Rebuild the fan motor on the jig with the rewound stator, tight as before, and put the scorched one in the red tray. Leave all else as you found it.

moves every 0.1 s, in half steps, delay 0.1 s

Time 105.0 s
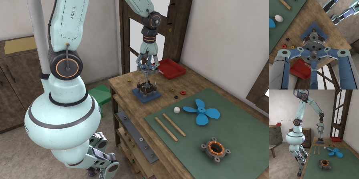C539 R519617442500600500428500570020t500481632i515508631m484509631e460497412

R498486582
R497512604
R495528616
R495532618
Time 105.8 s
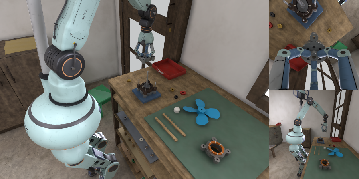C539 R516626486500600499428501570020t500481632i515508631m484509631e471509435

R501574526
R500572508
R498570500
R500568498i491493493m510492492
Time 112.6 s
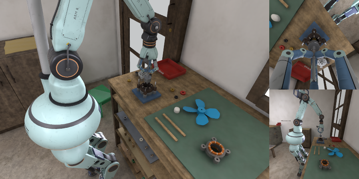C539 R519620443501600500428500570004t500489632i509505632m492504632e463499414

R498454584
R495482610
R495504622
R496514626
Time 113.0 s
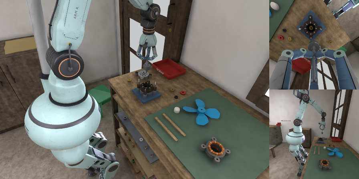C539 R518617467500600499428501570004t500489632i509505632m492504632e464501421

R495518622
R495530608
R496546586
R499556550
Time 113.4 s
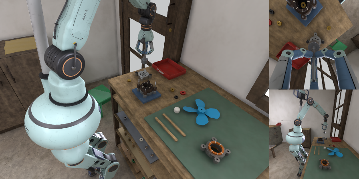C539 R516625488500600499428501570004t500489632i509505632m492504632e470509435

R501560518
R500554502
R500544498
R500526500
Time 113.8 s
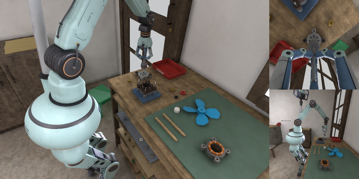C539 R516636489500600499428500570004t500489632i509505632m492504632e474514440

hold
hold
hold
hold
R500502500500500502500
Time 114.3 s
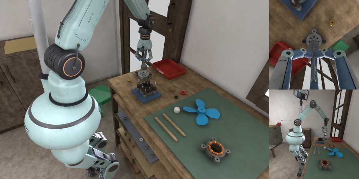C539 R516636489500600500428500570004t500489632i509505632m492504632e475514440

R500506502
R500512502
R500518500
R500524500
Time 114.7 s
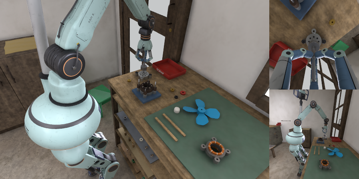C539 R516638490499600500428500570004t500489632i509505632m492504632e476516442

R500528500
R500520500
R500510498
R500504500
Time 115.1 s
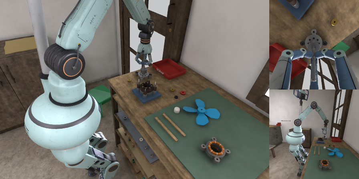C539 R516643489499600500428500570004t500489632i509505632m492504632e478518443

hold
R500500500
hold
R500502500t500508495i489494491m511493491
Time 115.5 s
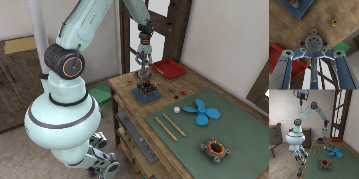C539 R516644489499600500428500570004t500489632i509505632m492504632e478518443

R500500500t500503498i496498497m504497497
Rt500499500i501500500m499500500
R500498500t500497500i503502500m497502500
R500492500t500495500i504502500m496503500
R500472500t500483500i515509500m483510499
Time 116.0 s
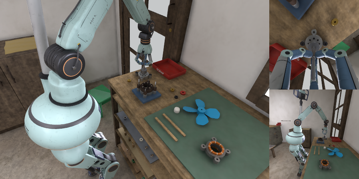C539 R516642489499600500428500570013t500484632i512507632m489507632e478518443

R500448500t500479505i524514510m475514509
R500426500t500473513i527516513m469518514
R498416498t500466513i533519512m469518512
R498416488500508502500t500471508i524514506m476514506
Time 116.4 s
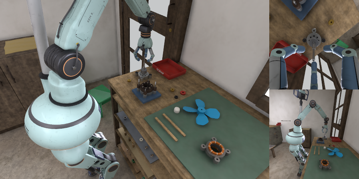C539 R516626489499600500429500570090t500447646i546527646m454527646e472511438

R499430472500516502500m486508501
R500462446500524500500
R500494422500532500500
R500512412498538500500t500499500
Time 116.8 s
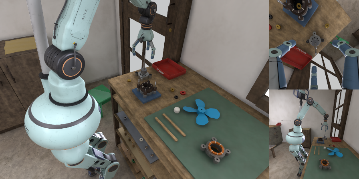C539 R516619478499600501441499581112t500436647i555532647m444532647e468505428

R500516412498540500500
R498516412500540500500
R498514412500540500500
R497514410498540500500
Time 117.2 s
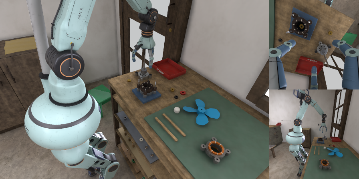C539 R516623459499600501468499595113t500435647i556532647m444532646e465501420

R498518414498540500500
R500528422498536498500
R500538430498530498500
R499548458498518500500
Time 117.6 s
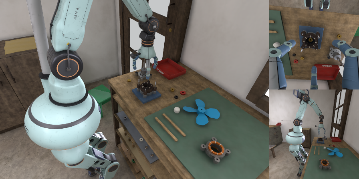C539 R516629442500600500495500600113t500435647i556532647m444532646e466500416

R500550484
R500534500500502500500
R500512502
hold
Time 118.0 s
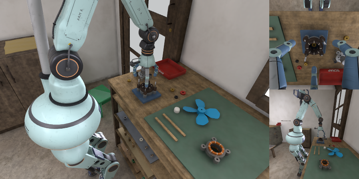C539 R516636440500600500498500600113t500435647i556532647m444532646e471502417

hold
hold
R500520500
R500540500
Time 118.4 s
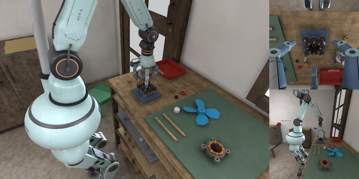C539 R516639440500600500498500600113t500435647i556532647m444532646e472503418

R500554500
R502556500
R500554500
R500544500
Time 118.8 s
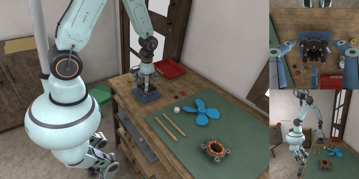C539 R516650440500600500498500600113t500435647i556532647m444532646e480509422

R500526500
hold
hold
hold
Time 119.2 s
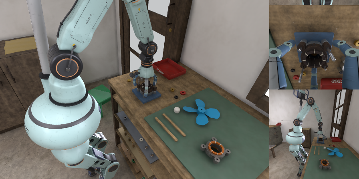C539 R516652440500600500498500600113t500435647i556532647m444532646e482511423

Rt500513500i490494500m511494500
hold
Ri491494500m510494500
Rt500495500i500500499m501499500
Rt500503501i489494500m512492500
Rt500514499i478487497m524486497
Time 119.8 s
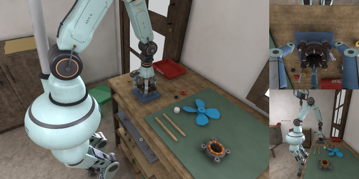C539 R516652440500600500498500600098t500442647i549528647m451528647e482511423

Rt500522498i470483494m532482494
hold
R498490500m530483494
R498470500
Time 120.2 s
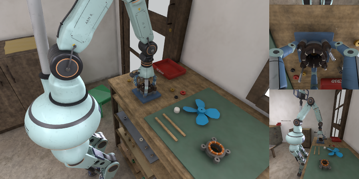C539 R516652440500600500498500600094t500444647i547527647m452527647e482511423

R500450498
R500440498
R498438498
R500432500
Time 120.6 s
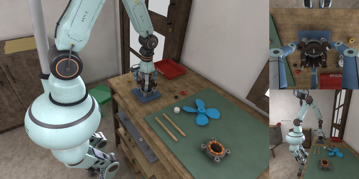C539 R516639440500600500498500600094t500444647i547527646m452527647e474505419

R504430508
R515432522
R535452547
R558482578
